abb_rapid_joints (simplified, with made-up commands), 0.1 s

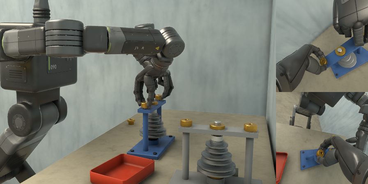R joints 95 23 -94 70 131 -93 -98, 461 -78 979, 0 1 -100, -81 58 1, 22, tips 16 28 124, 24 66 125, 6 66 125, -10 43 56, -22 41 51. L joints 104 35 -102 119 58 -76 87, 460 78 980, 0 -1 -100, -100 6 0, 22, tips 16 -28 124, 23 -65 125, 6 -66 125, -10 -42 58, -21 -41 53. Torso joints 291. Base. Camera 781 -1010 1168, -34 93 -15, 94 35 -1
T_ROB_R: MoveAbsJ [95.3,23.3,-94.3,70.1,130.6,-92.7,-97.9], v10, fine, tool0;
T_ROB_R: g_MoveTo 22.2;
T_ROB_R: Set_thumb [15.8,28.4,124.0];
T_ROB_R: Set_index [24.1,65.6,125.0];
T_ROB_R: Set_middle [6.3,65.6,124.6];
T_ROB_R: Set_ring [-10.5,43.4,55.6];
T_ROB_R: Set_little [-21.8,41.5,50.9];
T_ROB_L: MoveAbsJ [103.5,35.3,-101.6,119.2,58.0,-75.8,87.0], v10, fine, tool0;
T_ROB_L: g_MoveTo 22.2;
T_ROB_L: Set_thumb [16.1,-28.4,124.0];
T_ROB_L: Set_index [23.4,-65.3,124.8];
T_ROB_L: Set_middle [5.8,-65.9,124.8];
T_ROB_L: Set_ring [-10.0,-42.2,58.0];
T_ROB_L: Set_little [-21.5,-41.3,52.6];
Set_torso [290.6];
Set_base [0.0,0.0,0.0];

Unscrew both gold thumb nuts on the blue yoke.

T_ROB_R: MoveAbsJ [94.9,15.4,-94.0,62.8,126.3,-106.6,-116.6], v400, fine, tool0;
T_ROB_R: g_MoveTo 7.2;
T_ROB_R: Set_thumb [15.3,38.9,121.5];
T_ROB_R: Set_index [23.1,60.6,123.5];
T_ROB_R: Set_middle [6.3,61.5,123.1];
T_ROB_R: Set_ring [-10.3,43.0,55.5];
T_ROB_R: Set_little [-21.3,41.2,51.2];
T_ROB_L: MoveAbsJ [102.2,27.2,-99.7,115.3,60.5,-93.3,108.8], v400, fine, tool0;
T_ROB_L: g_MoveTo 6.5;
T_ROB_L: Set_thumb [18.2,-41.3,120.0];
T_ROB_L: Set_index [22.5,-59.3,122.8];
T_ROB_L: Set_middle [5.8,-59.8,122.2];
T_ROB_L: Set_ring [-10.0,-42.4,56.9];
T_ROB_L: Set_little [-21.1,-41.3,52.4];
